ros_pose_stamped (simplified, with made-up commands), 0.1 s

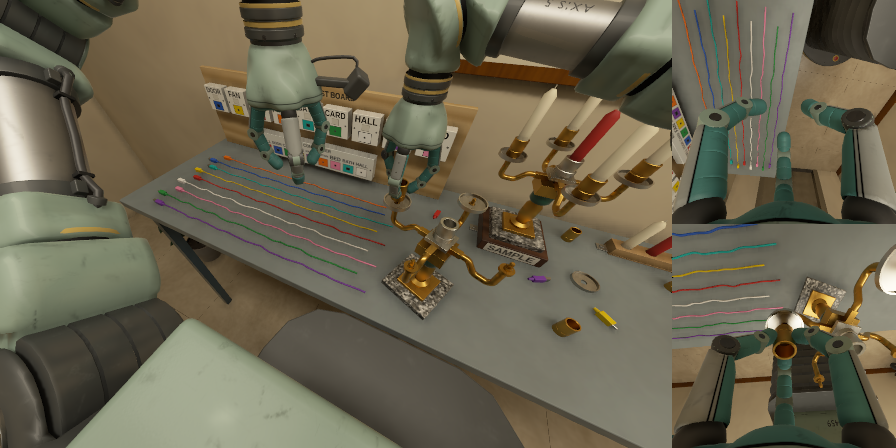R 452 76 241, -2 -1 -100, -58 -81 2, 20, tips 0 -17 146, 16 9 147, -16 10 146. L 343 226 308, 0 0 -100, -78 -63 0, 46, tips 0 31 146, 27 -16 146, -27 -16 147. Base. Camera 97 37 499, 61 30 -73, 44 -90 0
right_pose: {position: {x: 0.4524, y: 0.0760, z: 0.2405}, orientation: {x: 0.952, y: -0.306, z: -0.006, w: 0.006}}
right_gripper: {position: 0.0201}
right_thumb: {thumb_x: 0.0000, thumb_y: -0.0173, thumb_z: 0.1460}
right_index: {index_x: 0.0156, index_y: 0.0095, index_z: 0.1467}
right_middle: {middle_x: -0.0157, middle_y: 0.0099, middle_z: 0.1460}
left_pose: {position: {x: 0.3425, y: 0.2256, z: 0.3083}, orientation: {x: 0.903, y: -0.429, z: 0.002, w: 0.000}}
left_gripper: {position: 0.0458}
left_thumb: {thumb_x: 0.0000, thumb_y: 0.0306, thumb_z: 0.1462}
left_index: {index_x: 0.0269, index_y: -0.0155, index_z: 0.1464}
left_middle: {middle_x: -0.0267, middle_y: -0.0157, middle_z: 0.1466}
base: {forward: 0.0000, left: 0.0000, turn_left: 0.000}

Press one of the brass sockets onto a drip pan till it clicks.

right_pose: {position: {x: 0.4520, y: 0.0754, z: 0.2314}, orientation: {x: 0.952, y: -0.306, z: -0.006, w: 0.007}}
right_gripper: {position: 0.0053}
right_thumb: {thumb_x: 0.0010, thumb_y: -0.0009, thumb_z: 0.1375}
right_index: {index_x: -0.0026, index_y: -0.0026, index_z: 0.1362}
right_middle: {middle_x: 0.0019, middle_y: -0.0010, middle_z: 0.1359}
left_pose: {position: {x: 0.3426, y: 0.2256, z: 0.3082}, orientation: {x: 0.903, y: -0.429, z: 0.002, w: -0.001}}
left_gripper: {position: 0.0461}
left_thumb: {thumb_x: 0.0000, thumb_y: 0.0308, thumb_z: 0.1462}
left_index: {index_x: 0.0268, index_y: -0.0154, index_z: 0.1465}
left_middle: {middle_x: -0.0269, middle_y: -0.0159, middle_z: 0.1466}
base: {forward: 0.0000, left: -0.0001, turn_left: 0.000}
